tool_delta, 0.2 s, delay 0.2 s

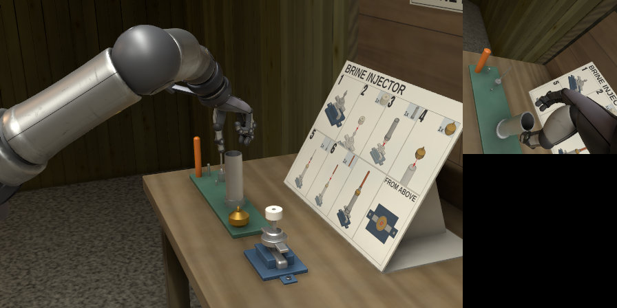R -12 400 1183, 0 100 0, 73 0 69, 50, tips 12 8 105, 20 70 105, 5 70 105, -8 34 55. Base. Camera 541, -1 34 94, 100 4 0

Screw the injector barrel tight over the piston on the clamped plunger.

R499500533500500500490t500506500i500495500m500495500r500500500 B500500500
